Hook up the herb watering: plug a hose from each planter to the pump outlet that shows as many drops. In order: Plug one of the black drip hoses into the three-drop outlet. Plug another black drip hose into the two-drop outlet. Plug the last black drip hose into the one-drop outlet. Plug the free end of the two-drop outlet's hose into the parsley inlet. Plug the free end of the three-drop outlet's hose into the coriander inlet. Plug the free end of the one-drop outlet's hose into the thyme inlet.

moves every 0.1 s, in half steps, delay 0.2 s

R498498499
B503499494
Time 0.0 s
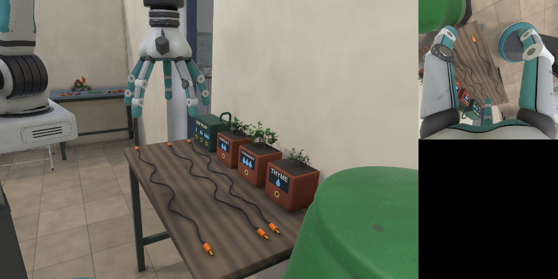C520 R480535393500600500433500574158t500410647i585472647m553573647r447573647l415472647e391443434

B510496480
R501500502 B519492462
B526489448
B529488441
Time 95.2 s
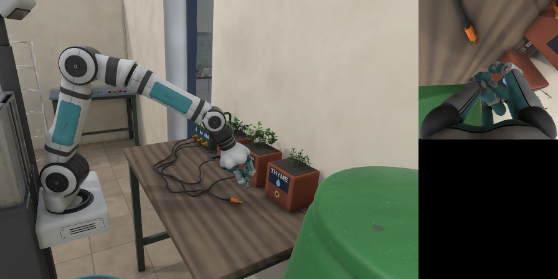C520 R535615455547588499588453498023t500532589i513495647m492486607r503489624l486496647e412521448

R460510513502532510500
R464518511502528510500
R474524507502520508500
R486516502502510504500
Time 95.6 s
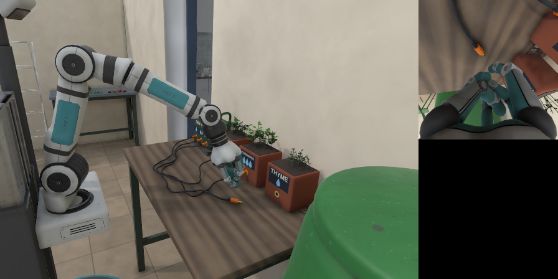C520 R526617458539592490589460477024t500532589i513495647m492486607r503489624l486496647e410520449

hold
hold
hold
R496528498502498508500
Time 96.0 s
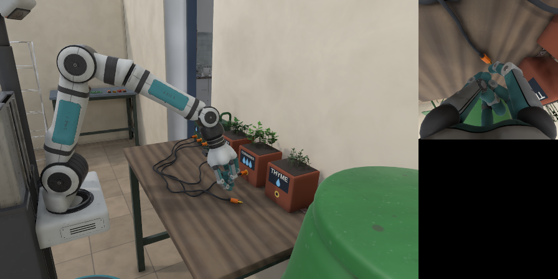C520 R524620458536593488588462471024t500532590i513495647m492486607r503489624l486496647e410520449

R494554498504498514500
R496556498506498514500
R498542498504498512500
R498530496502500506500
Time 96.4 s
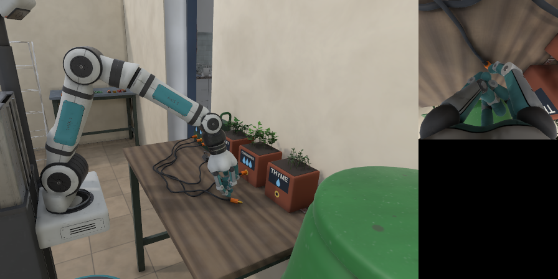C520 R523629458529595491591470471024t500532589i513495647m492486607r503489624l486496647e416522450

R500520498
R498510498
hold
Ri501500501
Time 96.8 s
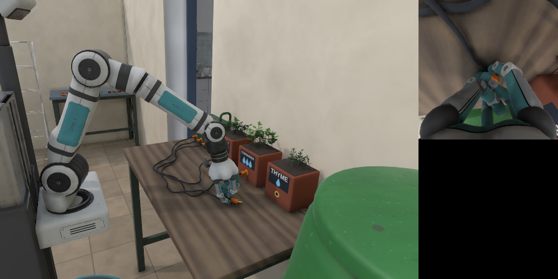C520 R523634458526596492592473471024t500532590i513496646m492486607r504489624l487496646e419523450

Ri502499501l499499501
Ri491503497l510502497
Ri487504495l514503495
Rl511502496
Ri490501496l508500497
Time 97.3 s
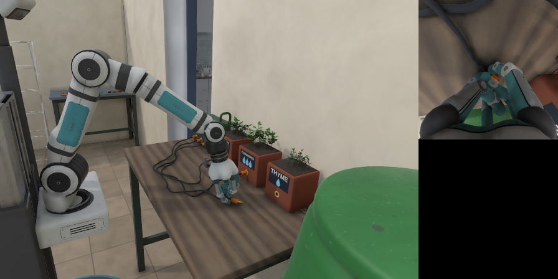C520 R523634458526596492592473471023t500532589i511497646m492486607r503489624l490497646e419523450

hold
hold
Ri491500496
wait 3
R504480496500492500500
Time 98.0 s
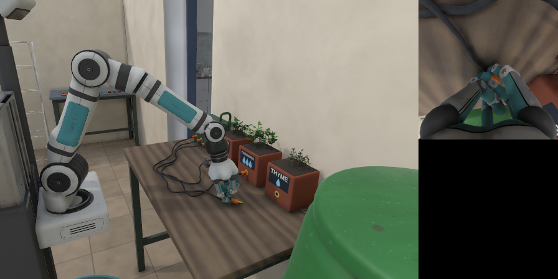C520 R523634458526596492592473471023t500532589i510498647m492486607r504489624l490498647e419523450

R508458494500484500500
R516450490500474500500
R524458485500468502500
R535468481500464502500
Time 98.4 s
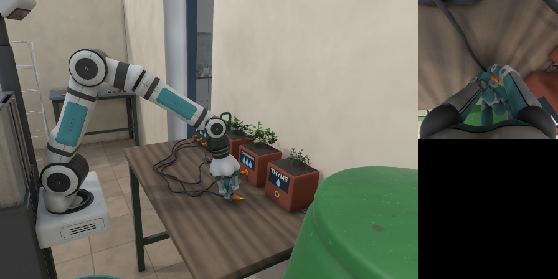C520 R525627457527596494594473481024t500532590i510497647m492486607r504489624l489497647e417522449

R537480479502462500500
R539490477502462500500
R539496477500462500500
R541502479500462500500
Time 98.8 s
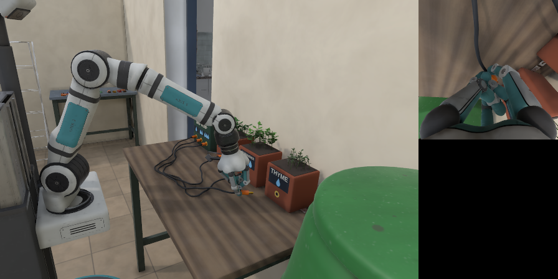C520 R532623454526596502596474504024t500532589i510497647m492486607r504489624l490497647e420523448

R541504479500464500500
R545508481500464500500
R546510487500464500500
R546510495500472498500
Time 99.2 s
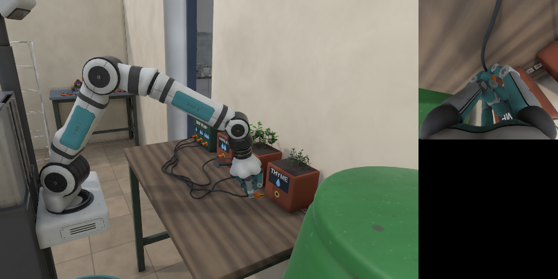C520 R541623450524597509592475531024t500532589i510498647m492486607r504489624l490496647e429527445

R540508503500482498500
R524504505
hold
hold
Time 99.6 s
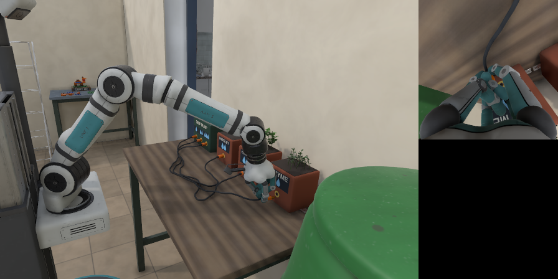C520 R551626450522597513585474547024t500532590i510498647m492486607r504489624l490496647e440534444

hold
R500496500498484500500
R502496500498470502500
R502496500500466502500
